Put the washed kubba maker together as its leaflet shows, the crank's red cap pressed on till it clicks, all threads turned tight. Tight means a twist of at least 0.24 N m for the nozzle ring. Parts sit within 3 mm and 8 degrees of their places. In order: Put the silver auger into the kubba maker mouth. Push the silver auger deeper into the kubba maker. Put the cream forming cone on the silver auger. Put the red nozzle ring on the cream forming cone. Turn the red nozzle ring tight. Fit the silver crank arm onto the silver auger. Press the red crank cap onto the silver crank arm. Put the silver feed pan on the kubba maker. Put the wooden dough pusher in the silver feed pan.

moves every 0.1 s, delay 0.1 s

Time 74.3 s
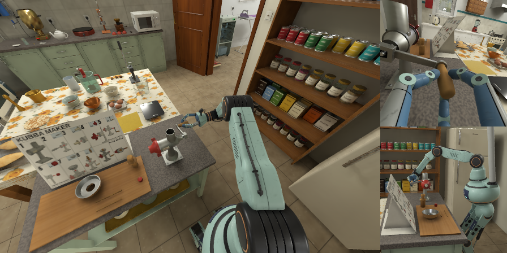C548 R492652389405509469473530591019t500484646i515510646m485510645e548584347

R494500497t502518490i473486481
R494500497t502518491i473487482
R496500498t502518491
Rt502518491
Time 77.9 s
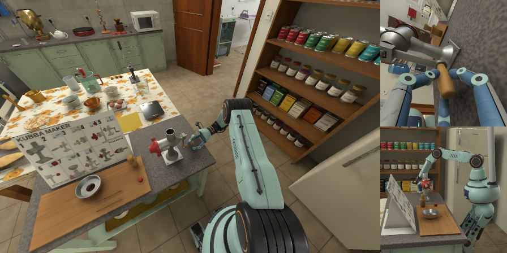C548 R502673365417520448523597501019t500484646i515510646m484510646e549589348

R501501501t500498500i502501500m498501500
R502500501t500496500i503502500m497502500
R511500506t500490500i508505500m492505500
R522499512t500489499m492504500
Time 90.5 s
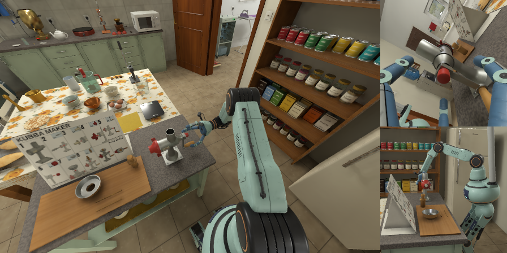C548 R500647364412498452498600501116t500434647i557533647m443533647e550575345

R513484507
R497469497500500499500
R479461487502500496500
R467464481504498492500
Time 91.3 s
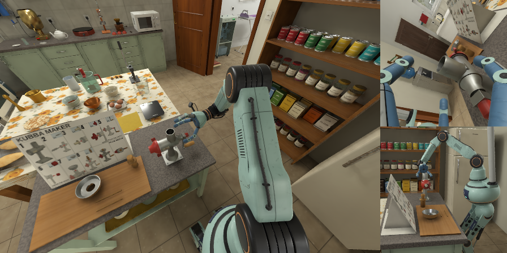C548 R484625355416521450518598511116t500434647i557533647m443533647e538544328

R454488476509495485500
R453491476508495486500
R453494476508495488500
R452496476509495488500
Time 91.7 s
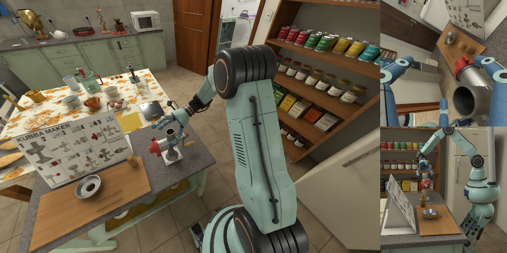C548 R465621344427544448536590525116t500434647i557533647m443533647e527533314

R451499476509495489500
R452502476508495490500
R452504476508495490500
R452506477509496491500
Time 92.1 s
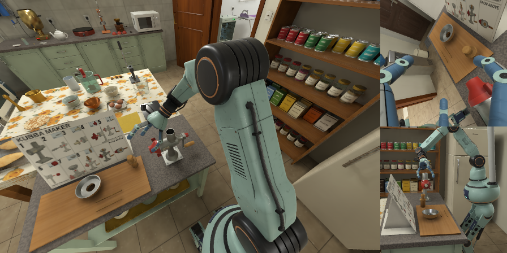C548 R444622333440562449548578540116t500434647i557533647m443533647e517530306

R452509477509496492500
R452512477509495492500
R453513478510495493500
R453515478510495493500
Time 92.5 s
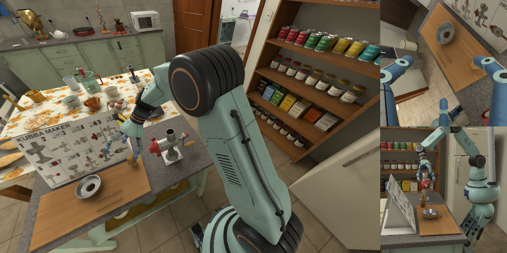C548 R423627323453576455554565553116t500434647i557533647m443533647e505533300

R454517478510495493500
R454520478511495494500
R455522479512495494500
R456525479513495494500
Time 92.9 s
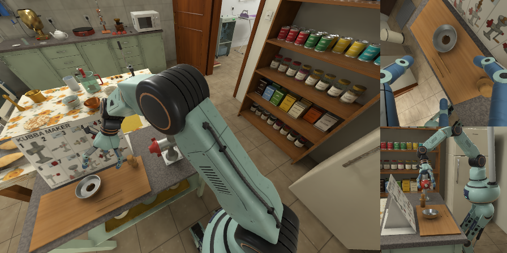C548 R403635314464586465555550567116t500434647i557533647m443533647e490542296

R457527480514494494500
R460529481515494494500
R464530482515495495500
R470531484515495497500
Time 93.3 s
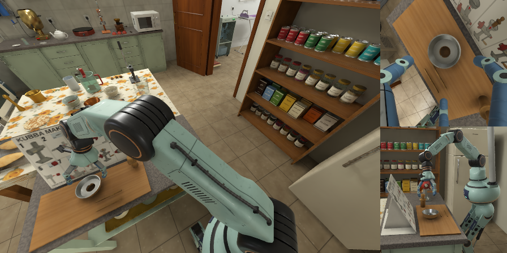C548 R385647305476595481552529580116t500434647i557533647m443533647e475556288

R478529489513496498500
R486525494508498499500
R493517497504500500500
R498507499502500500500
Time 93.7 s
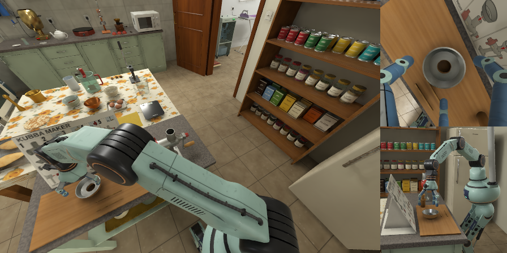C548 R377658301479598494549515586116t500434647i557533647m443533647e468564284

R500502500
hold
hold
R500508499
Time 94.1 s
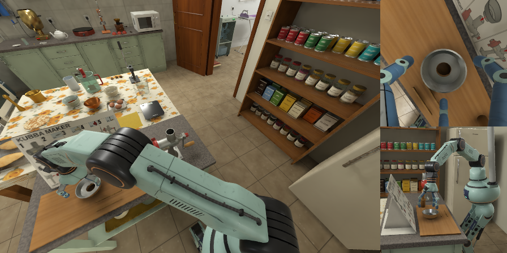C548 R376660301479598496549514586116t500434647i557533647m443533647e467566283

R500517498501500500500
R499523498
R500524498
R500519499
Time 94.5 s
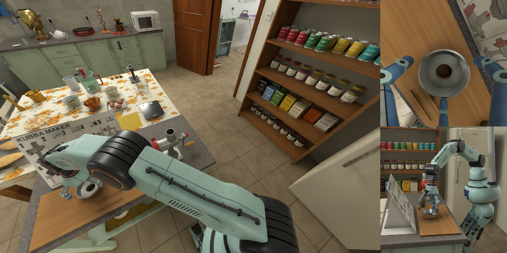C548 R376668300480598497549513586117t500434647i557533647m443533647e466570283

R500514500
R500507501
hold
R500500500
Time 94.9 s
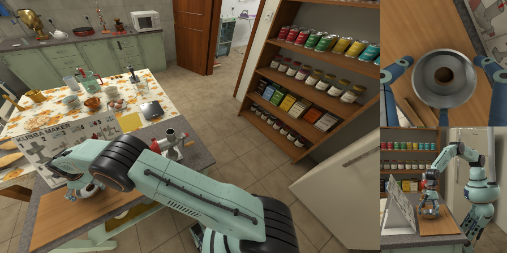C548 R376672300479598497549513586117t500434647i557533647m443533647e465572283

hold
Rt500507500i495497500m505497500
Ri490494500m510494500
Rt500511500
Rt500502500i497498500m503498500
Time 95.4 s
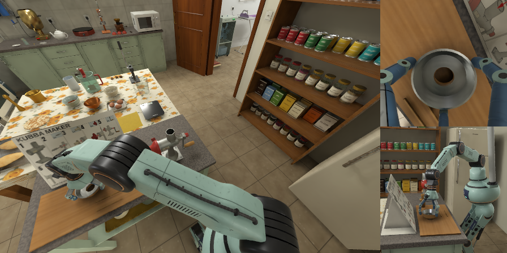C548 R376673300479598497549513586104t500439647i551530647m449530647e465572283

Rt500506501i493496501m507496501
Rt500511500i486492500m514492500
Rt500513500i485491500m515491500
Rt500516499i483490498m518490498
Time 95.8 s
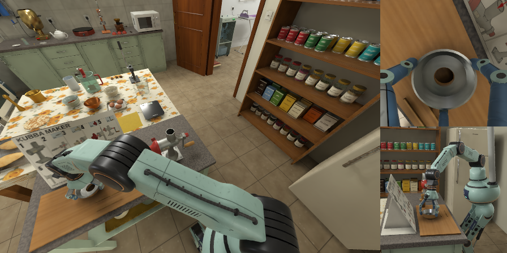C548 R376673300479598497549513586099t500442647i549529647m451529647e465572283

Rm517489498
hold
Ri484489499
R501498500
R508489503500502500500
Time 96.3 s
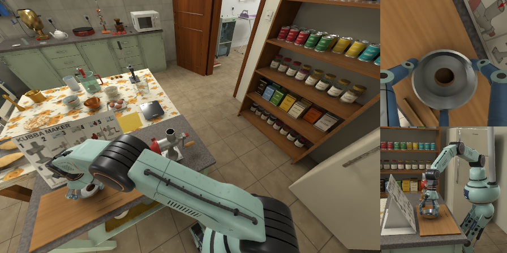C548 R376672300479598497549513586098t500442647i548529647m451529647e465572283

R516479507499504499500
R526472511498507499500
R533471514498509498500
R537470517498510498500
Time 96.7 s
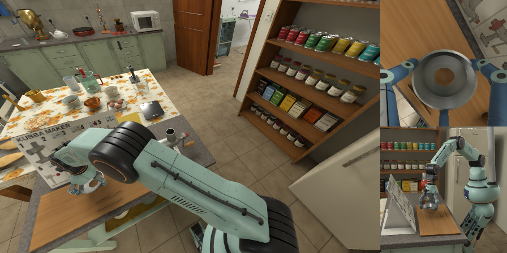C548 R385664304480598497556514582098t500442647i549529647m451529647e470562285

R539470518498510498500
R539471519498509498500
R539471519498509498500
R539471519498509498500
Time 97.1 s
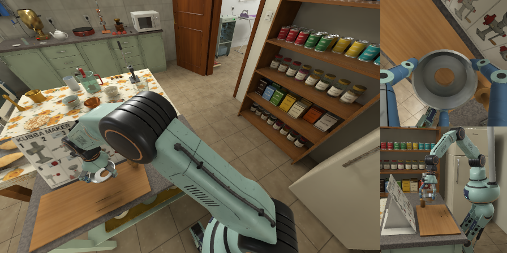C548 R403649313481598497569515571098t500442647i549529647m451529647e485542288

R539471519499509498500
R539471519499508498500
R539471520499508498500
R539472521500508498500
